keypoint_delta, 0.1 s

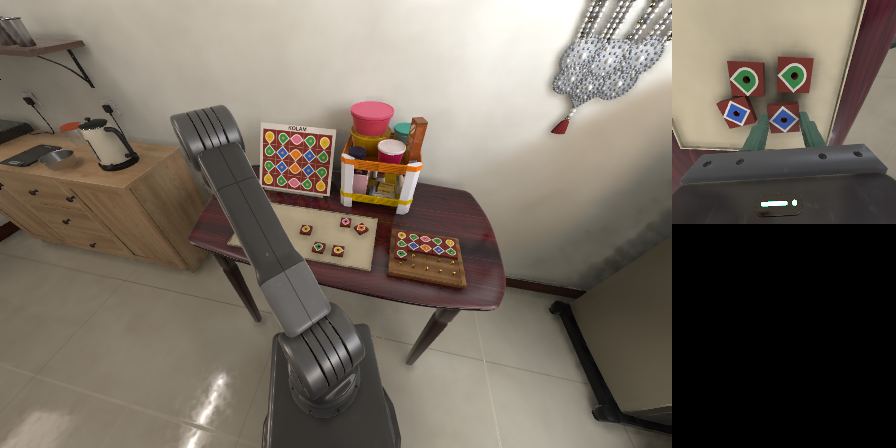R -329 697 666, 0 100 0, -8 0 -100, 43. Base. Camera 733, 0 71 70, 100 0 0

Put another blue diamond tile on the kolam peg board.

R507469499498500489502500509 B500500500
